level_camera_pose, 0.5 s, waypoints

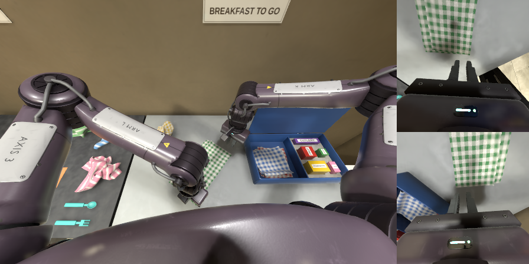R 155 556 334, 0 100 0, -79 0 62, 16. L -26 556 105, 0 100 0, 79 0 -62, 16. Base. Head -8 54. Camera 668, 0 81 59, 100 0 0
R539639333500600500421500562016 L494639276500600500579500438016 B500500500 E500500

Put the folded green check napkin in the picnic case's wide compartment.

R539639329500600500432500573046 L490639282500600500568500426054
